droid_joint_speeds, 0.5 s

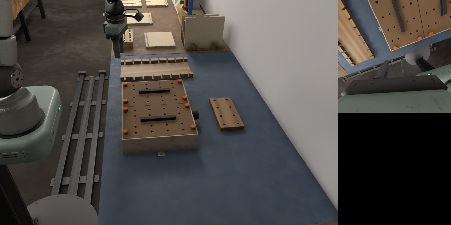R joints -67 13 -34 119 10 50 46, 368 245 973, 0 0 -100, -31 -95 0, 34. Torso joints 483. Base. Camera 402 -780 1458, 12 79 -60, 99 -14 1

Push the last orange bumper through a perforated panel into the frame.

done
